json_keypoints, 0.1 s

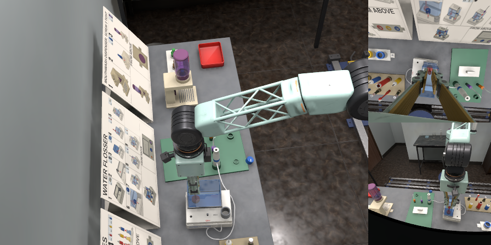R 1106 -97 148, -2 1 -100, -8 -100 -1, 15. Camera 1123 667 1546, 0 -59 -81, -99 9 -6
{"arm": {"points": [1107.7, -98.8, 267.6, 1107.1, -79.9, 147.8, 1104.4, -114.9, 147.5]}}

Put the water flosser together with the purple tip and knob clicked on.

{"arm": {"points": [1107.7, -98.8, 272.3, 1107.2, -79.7, 152.5, 1104.4, -115.2, 152.2]}}
